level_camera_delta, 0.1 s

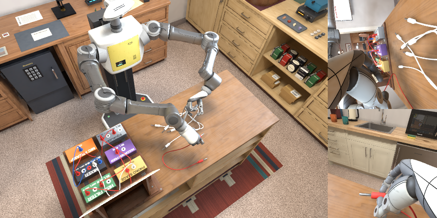R 206 1123 556, 38 89 25, 55 -1 -83, 1, tips 18 38 123, 20 62 124, 7 48 68, -11 46 61. L 201 1141 717, 1 56 -83, 100 0 1, 13, tips 16 -30 122, 18 -71 123, 7 -47 80, -11 -43 71. Base. Camera 1288, 1 83 55, 100 -2 0

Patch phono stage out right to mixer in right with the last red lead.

R497458507491486511499t501512496i501489494m500500500r500501500 L498497496500498500501t500500500i500500500m500500500r500499499 B500500500
